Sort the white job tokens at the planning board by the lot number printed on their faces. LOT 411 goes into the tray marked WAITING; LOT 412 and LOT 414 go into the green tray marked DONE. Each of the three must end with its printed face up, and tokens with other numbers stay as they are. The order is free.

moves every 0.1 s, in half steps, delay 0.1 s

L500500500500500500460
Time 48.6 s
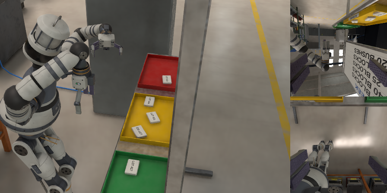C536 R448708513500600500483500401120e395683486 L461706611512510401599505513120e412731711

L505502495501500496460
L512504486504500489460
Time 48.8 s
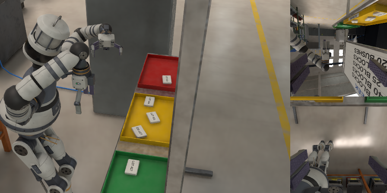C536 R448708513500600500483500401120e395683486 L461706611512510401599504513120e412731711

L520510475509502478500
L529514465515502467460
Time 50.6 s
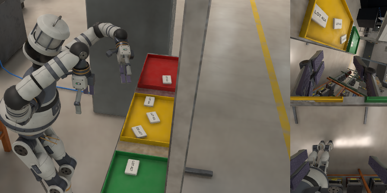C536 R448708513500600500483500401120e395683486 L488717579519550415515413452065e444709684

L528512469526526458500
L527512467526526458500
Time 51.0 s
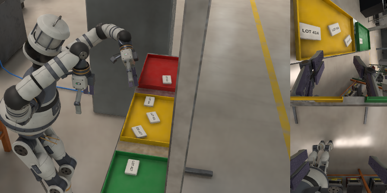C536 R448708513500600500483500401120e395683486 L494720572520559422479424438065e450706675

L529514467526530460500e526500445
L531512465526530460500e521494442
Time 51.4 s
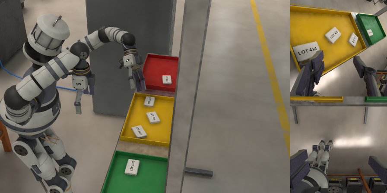C536 R448708513500600500483500401120e395683486 L499723566521566428450444434065e455705663

L531512463525534464500
L533514463527534465500
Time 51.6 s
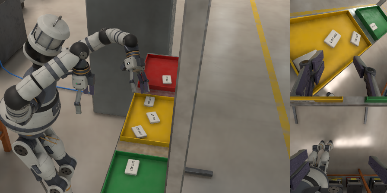C536 R448708513500600500483500401120e395683486 L503724562522571433432461437065e456705657

L534516460527536465500
L536516458527536465500
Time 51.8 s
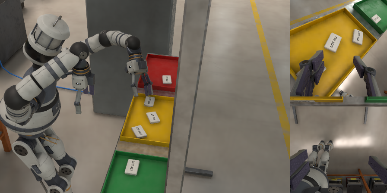C536 R448708513500600500483500401120e395683486 L505725559521573436423472442065e458704649

L538516456526536470500
L538514456524534472500
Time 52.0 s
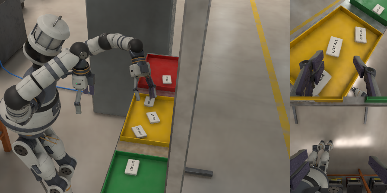C536 R448708513500600500483500401120e395683486 L510727553522578441412490454065e458704641

L532512461519528477500
L526510472514518484500
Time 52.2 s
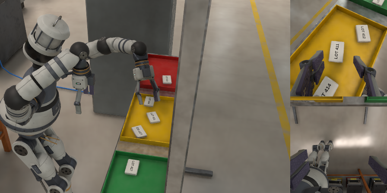C536 R448708513500600500483500401120e395683486 L513729549522580445406501465065e458705630

L516506483509510491500
hold
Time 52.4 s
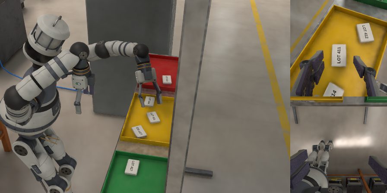C536 R448708513500600500483500401120e395683486 L515729547522581446405506470065e457706621

hold
L502498500
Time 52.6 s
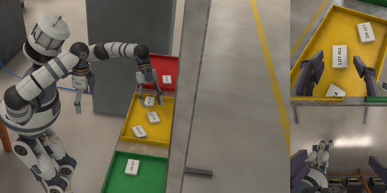C536 R448708513500600500483500401120e395683486 L516730546522582447404508472065e456706618

hold
hold
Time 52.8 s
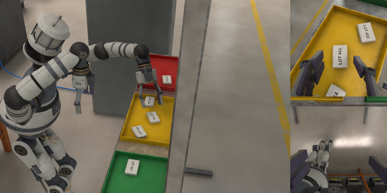C536 R448708513500600500483500401120e395683486 L516730546523582447404508472065e456706618

L503512493
L506524487
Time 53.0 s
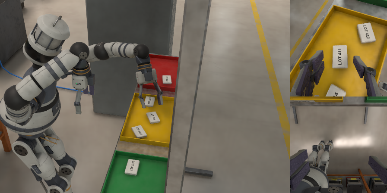C536 R448708513500600500483500401120e395683486 L516730546523582447404508471065e456706618

L506538485500502500500
L504544487
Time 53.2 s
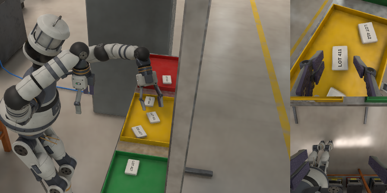C536 R448708513500600500483500401120e395683486 L517733544523582447404508472065e456708617

L503540493
L501530496
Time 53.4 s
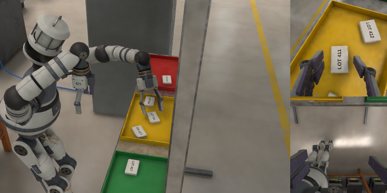C536 R448708513500600500483500401120e395683486 L517738543522582447404508472065e457710617

L500516498
hold
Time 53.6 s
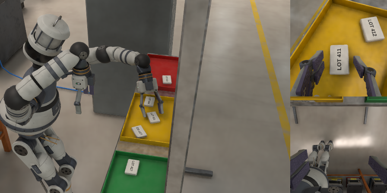C536 R448708513500600500483500401120e395683486 L517740543522582447404508472065e458711618

hold
L502500502500500500468
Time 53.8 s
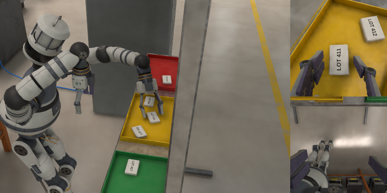C536 R448708513500600500483500401120e395683486 L517740543522582447404508472065e458711619

L502500500
hold
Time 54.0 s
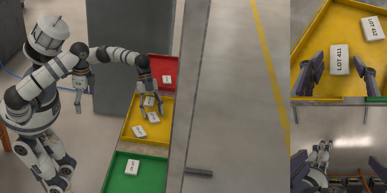C536 R448708513500600500483500401120e395683486 L517740543522582447404508472065e458711619

hold
hold
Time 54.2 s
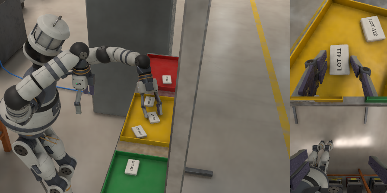C536 R448708513500600500483500401120e395683486 L517740543522582447404508472052e458711619

hold
L500498500
L500488500
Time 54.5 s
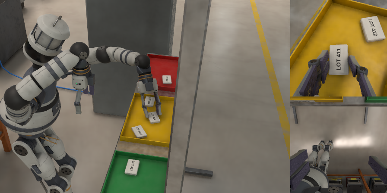C536 R448708513500600500483500401120e395683486 L517740543522582447404508472044e458711619

L500474502
L499458506
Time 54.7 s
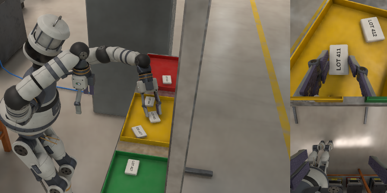C536 R448708513500600500483500401120e395683486 L517740543522582447404508472044e458711618

L496450511
L497458517
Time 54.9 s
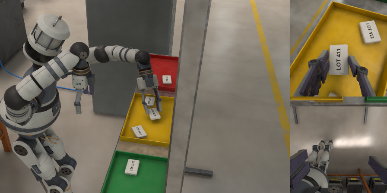C536 R448708513500600500483500401120e395683486 L517734543522582447404508472044e456709616

L497474519
L500488514
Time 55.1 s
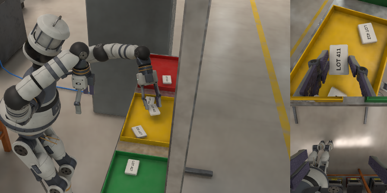C536 R448708513500600500483500401120e395683486 L517730545523582447404508472044e455707615

L499496506
hold
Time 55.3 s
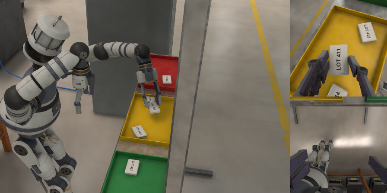C536 R448708513500600500483500401120e395683486 L517729546522582447404508472044e455706617

hold
hold
L500500514500496500500
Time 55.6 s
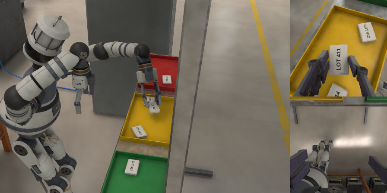C536 R448708513500600500483500401120e395683486 L517729547522582447404508472044e455706618

L501498532500490500500e513496559
L498498555498482500500e518490588
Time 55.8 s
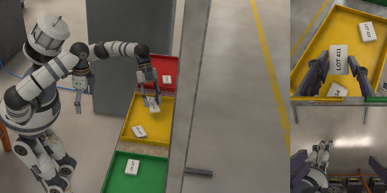C536 R448708513500600500483500401120e395683486 L517729548524582448405509470044e456706619

L497498571498474500500e512488601
L496500582500468500500
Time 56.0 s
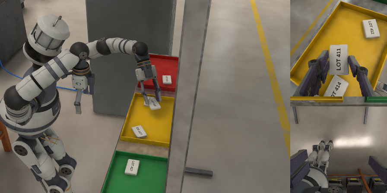C536 R448708513500600500483500401120e395683486 L517729554528581449407509463044e458705628

L497498583500464502500
L498498581500462502500
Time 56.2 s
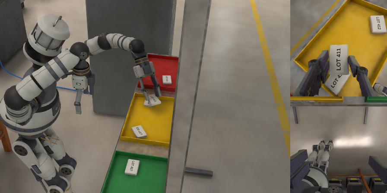C536 R448708513500600500483500401120e395683486 L516729562535581452413509452044e458703639

L498498577503462504500
L497500575502462502500e482484553
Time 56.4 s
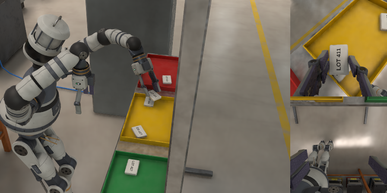C536 R448708513500600500483500401120e395683486 L516729570540581457420509441044e456701647

L497498571502462502500e483488545
L499498571500462502500
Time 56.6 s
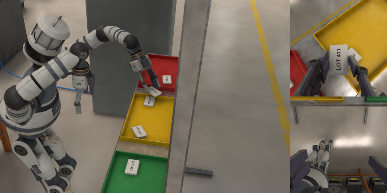C536 R448708513500600500483500401120e395683486 L516729578545581463428509431044e454699653

L499498571500462502500
L499498573502462502500
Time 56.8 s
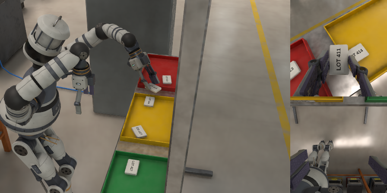C536 R448708513500600500483500401120e395683486 L516729585550581469438508422044e453698657

L497498575502462502500
L498500579502460502500
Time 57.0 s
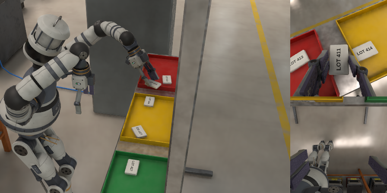C536 R448708513500600500483500401120e395683486 L516728593553581477449508414044e450696661

L498504581502460500500e481496535
L497514583500462500500
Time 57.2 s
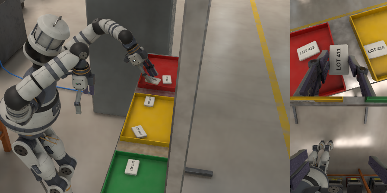C536 R448708513500600500483500401120e395683486 L515728601556581484462508408044e448694665

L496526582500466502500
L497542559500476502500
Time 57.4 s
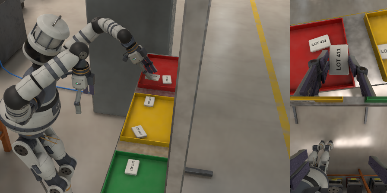C536 R448708513500600500483500401120e395683486 L515730609558581491474508404044e446695669

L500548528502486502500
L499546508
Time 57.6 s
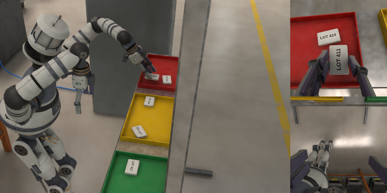C536 R448708513500600500483500401120e395683486 L515733614558581495480508402043e444696673

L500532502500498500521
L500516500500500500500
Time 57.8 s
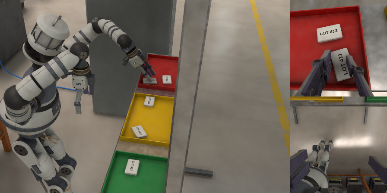C536 R448708513500600500483500401120e395683486 L515739615558582497483509402033e445697673

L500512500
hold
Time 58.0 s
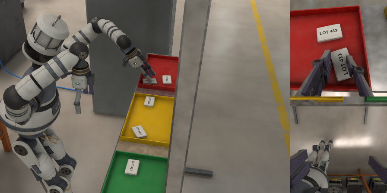C536 R447708513500600500483500401120e395683486 L515739615559581497483508402033e445697674

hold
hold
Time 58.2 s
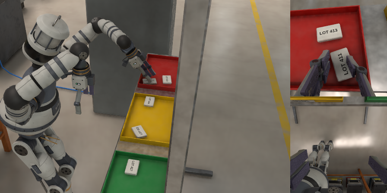C536 R448708513500600500483500401120e395683486 L515739615558581496483508402050e445697674

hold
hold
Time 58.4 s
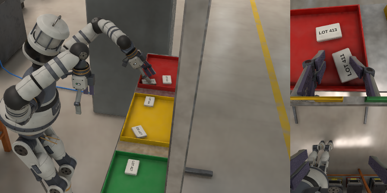C536 R448708513500600500483500401120e395683486 L515739615558581496483508402058e445697674

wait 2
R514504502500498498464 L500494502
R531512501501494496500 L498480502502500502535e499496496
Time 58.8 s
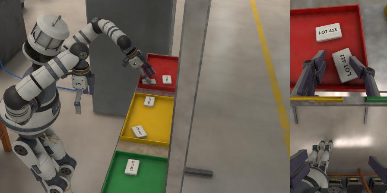C536 R447708513500600500483500401120e395683486 L515739615558581496483507402058e445697674

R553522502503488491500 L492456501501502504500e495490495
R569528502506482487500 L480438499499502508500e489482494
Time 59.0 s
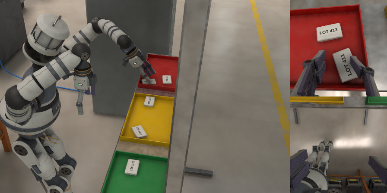C536 R450709513501600500485500401120e397683486 L515738615558582497483508402058e445697673

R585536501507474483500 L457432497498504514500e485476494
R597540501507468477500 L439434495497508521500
